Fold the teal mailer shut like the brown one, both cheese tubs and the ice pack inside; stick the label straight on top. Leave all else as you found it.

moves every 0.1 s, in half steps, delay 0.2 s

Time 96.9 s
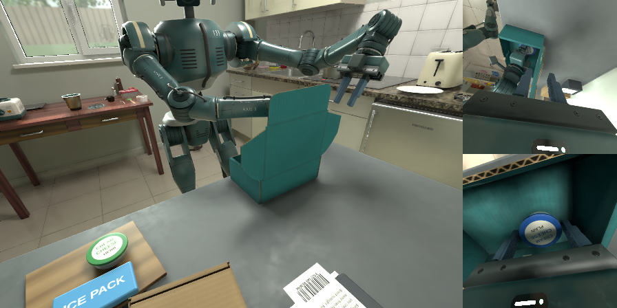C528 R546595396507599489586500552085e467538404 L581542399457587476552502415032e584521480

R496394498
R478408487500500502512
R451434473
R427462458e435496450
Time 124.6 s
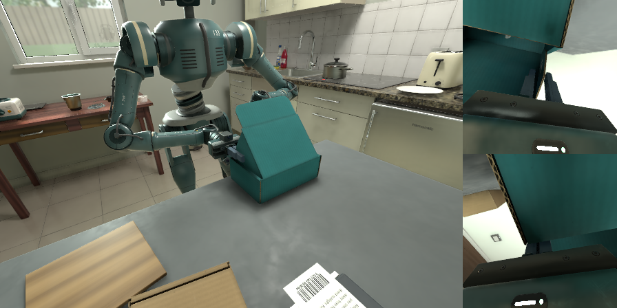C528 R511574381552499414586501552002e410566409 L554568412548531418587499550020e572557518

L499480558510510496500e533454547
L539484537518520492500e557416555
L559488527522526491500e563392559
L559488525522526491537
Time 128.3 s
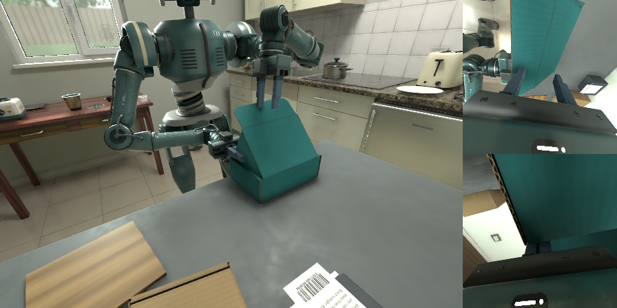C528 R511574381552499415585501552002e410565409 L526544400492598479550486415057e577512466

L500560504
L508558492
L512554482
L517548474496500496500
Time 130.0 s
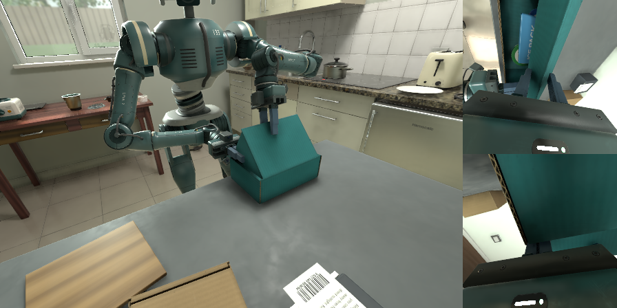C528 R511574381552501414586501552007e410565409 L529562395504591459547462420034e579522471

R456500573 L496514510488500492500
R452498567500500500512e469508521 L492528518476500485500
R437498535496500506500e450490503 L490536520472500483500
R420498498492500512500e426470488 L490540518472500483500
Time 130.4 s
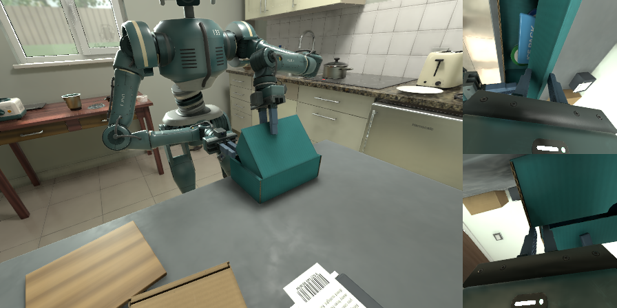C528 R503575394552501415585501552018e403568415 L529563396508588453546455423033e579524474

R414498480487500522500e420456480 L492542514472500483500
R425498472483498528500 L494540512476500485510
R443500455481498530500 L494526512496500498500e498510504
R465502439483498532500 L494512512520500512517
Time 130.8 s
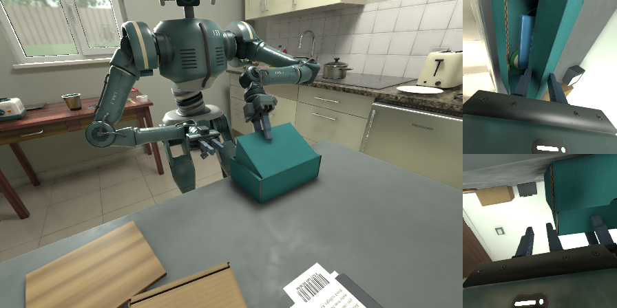C528 R486574394552501415584515552026e387559411 L526571400518574436539434435034e579531478

R496502428483500532500 L494506510532500519500
R522504426481500532500 L494502510534500519512
R536506427481498532500e527486469 L492502512534500519500
R540506429483498532500 L492500512532500521512
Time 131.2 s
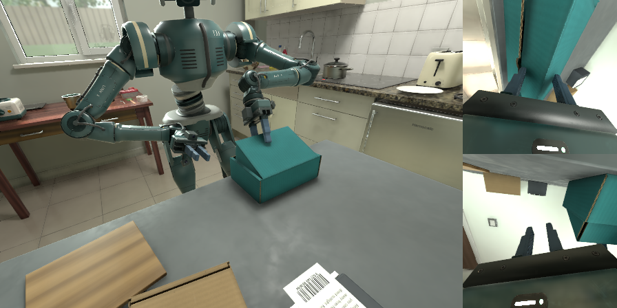C528 R481574381553502415577541549026e383552405 L525573402512584447543447427060e579529476

R542506429483498532500 L490498514532500521500
R542506431483498532500 L492502514530500519500
R542506431483498532500 L492528514520500512500
R540506431483498530500e541488471 L492554516
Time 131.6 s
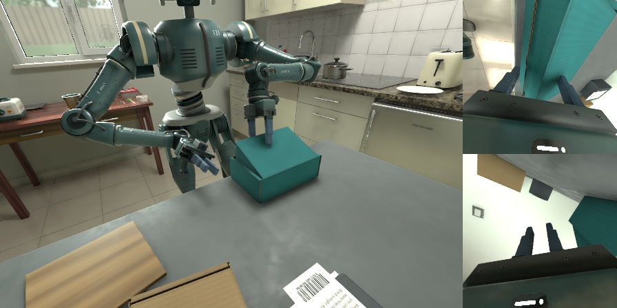C528 R490576365554503416563565543026e391550399 L524573405499595468549472417077e579526474

R540504431483498530500 L494552512
R542504431483498532500 L496534506
R540506431483498532500 L498516502
R540506431483498532500 L500508500
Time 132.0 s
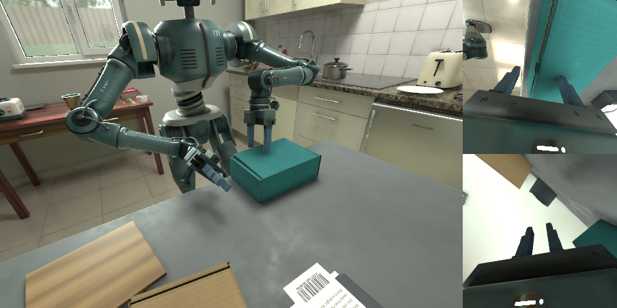C528 R499577349554505416545582534026e400548394 L522581407496596473550479416077e578531475

R542506431483498532500e553484477
R542506431483498532500e557482479 L500504500
R540506429483498532500e558484483
R540508431483498532500e560486487
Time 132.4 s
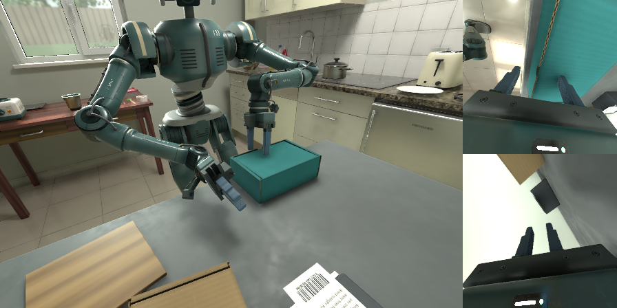C528 R508578334554507416523595522026e411545389 L522582407496596473550479416076e578531475

R542508431483498530500e566486492
R542506431485498528500
R542506429492500518500
R542508431
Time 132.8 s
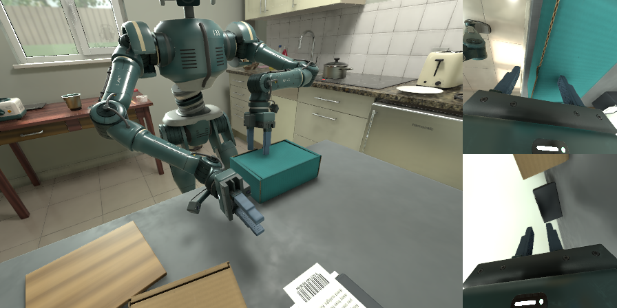C528 R518579318553508416500600510026e426542387 L522582407496596473550479416076e578531475

R531506447
R515502474
hold
hold
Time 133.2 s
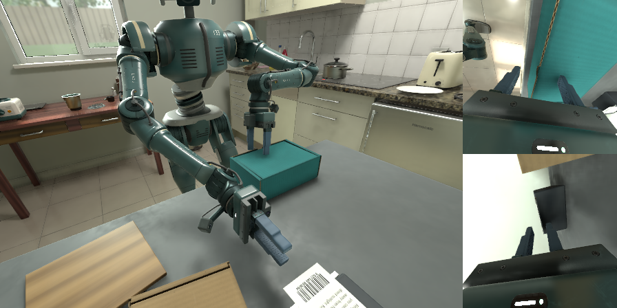C528 R525580306553509415495600507026e441541390 L522582407496596473550479416076e578531475

hold
hold
R500502500
R500504500
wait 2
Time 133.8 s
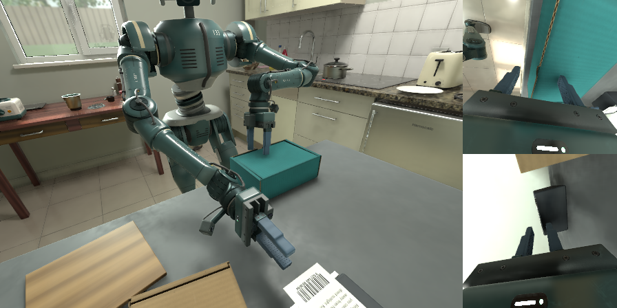C528 R525580306553509415495600508026e441541390 L522582407496596473550479416076e578531475

hold
R498500502 L498504502 B501501500
R492500506 L494504504 B503502500
R488502508 L488504510 B506503500
R484502512 L484504514 B509503500
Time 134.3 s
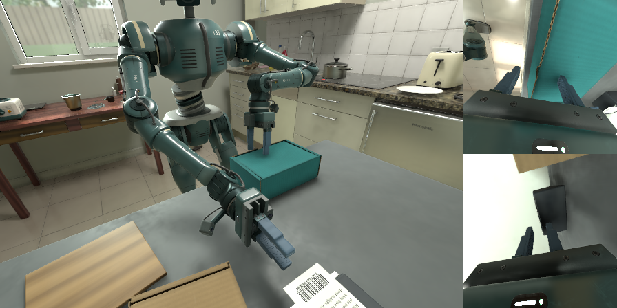C528 R525581306553509416495600508026e440541389 L522582407496596473550479416077e578531475

R482500514 L480504516 B511504500
R482500514 L480504514 B512505500
R484500512 L482504512502502500500 B511504500
R488502510 L486504510 B508503500
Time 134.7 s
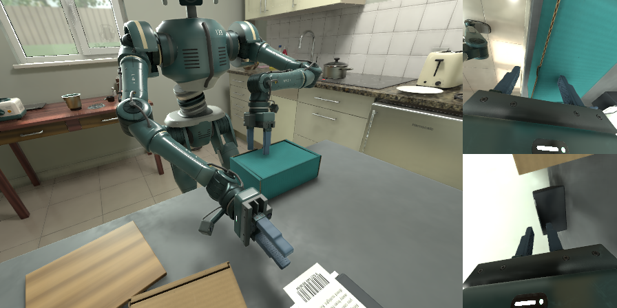C528 R525581306553509415495600508026e437542385 L522582407496596473550479416076e581532472

R492502506 L492504504 B505502500
hold
L500504500
hold
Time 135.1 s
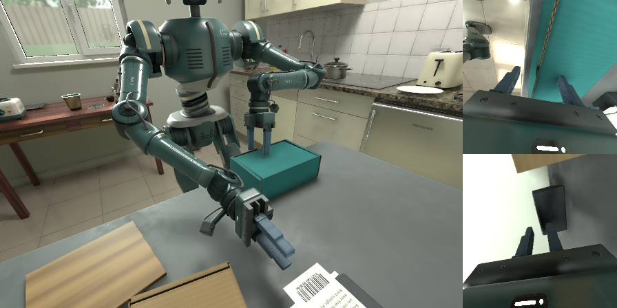C528 R525581306553509415495600508026e436542383 L522582407496596474550479416076e583532469

hold
R510502482 L512464498504500502500
R521504464 L528432497508500504460
R525504459 L556438493508500506460
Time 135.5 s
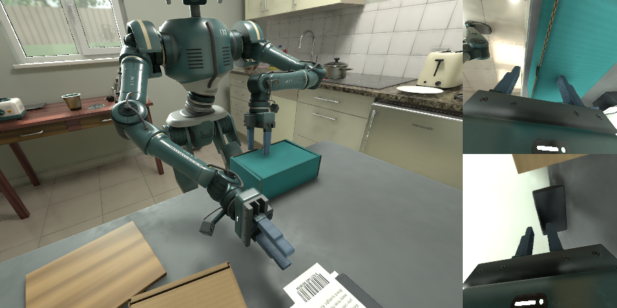C528 R525581305553509415495600508026e438542383 L522582407496597474550480416076e583531469

R523506465500500500474 L578466494508500506460
R513504478 L590484492508500504460
R504500492 L592492490508500504460
R498488498502502502500 L590494490508500506460
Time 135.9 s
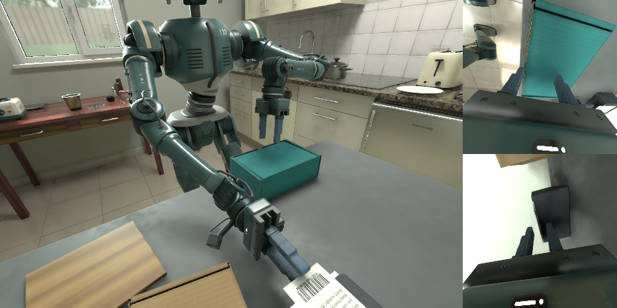C528 R530582298553509416495600507017e451541387 L536571406492598480550487415052e589525475

R498474502506502502500 L592496490510500504461
R498470504506500504500 L594496490510500504500
R498464508504500504500 L584494492508500504500
R502438518502500500500 L552496495
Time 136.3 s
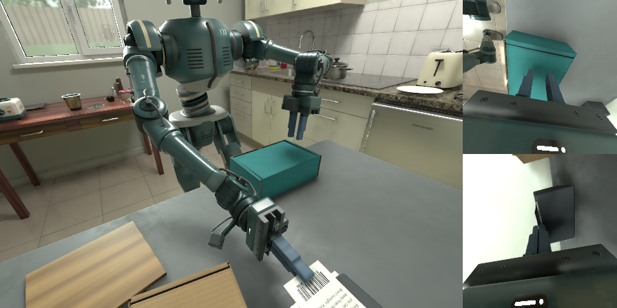C528 R530579297552512416494599510000e445539384 L556570403488598487551495414016e592522480

R499422536e441464471
R479444564
R458480585498500500500
R450498595 L500502500500500500500
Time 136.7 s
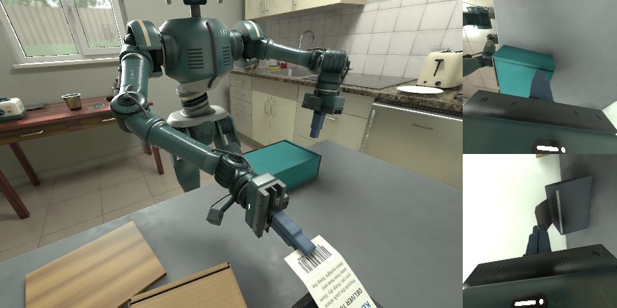C528 R530565303552513416494599512000e433534379 L565569403486599490551498414000e593521481

R450500597e428506504
R450502597498500498500e436506508
R448502597e442510513
R448502597498502498500e448510515
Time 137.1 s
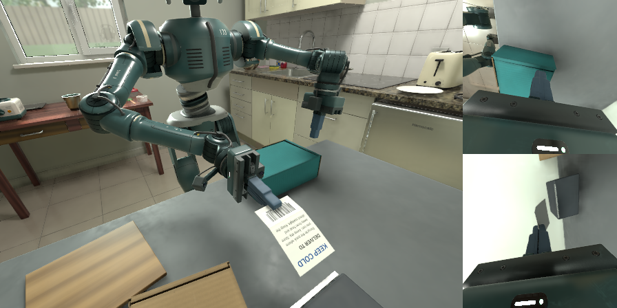C528 R519564324552513416493599511000e416535379 L565569403486599490551498414000e593521481

R448502597e452512517
R450502595e456512517
R450502597496500498500e462514519
R448500597e465516521
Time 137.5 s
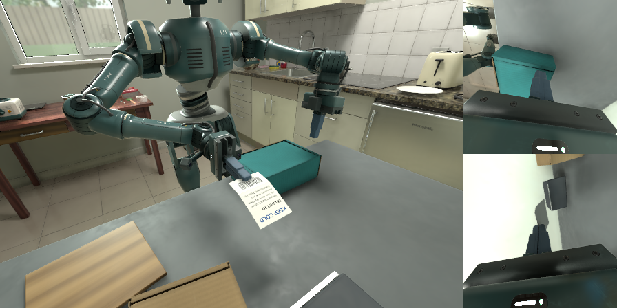C528 R508564345552512415494599510000e405537383 L565569403486599490551498414000e593521481

R450500597e469518521
R454502599e477522521
R466502597498502498500e495530522
R508500588
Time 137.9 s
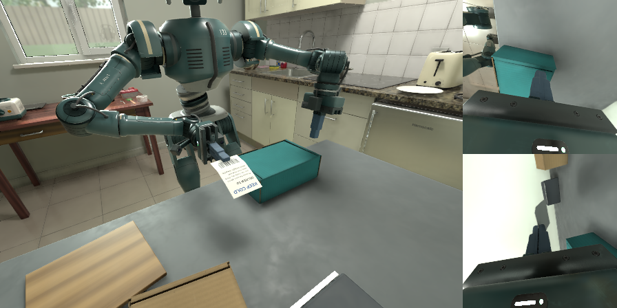C528 R496564366552510415495599509000e399541387 L565569403486599490551498414000e593521481

R554500577
R582502568496500498500
R593502560e613554523
R595502556e615542527
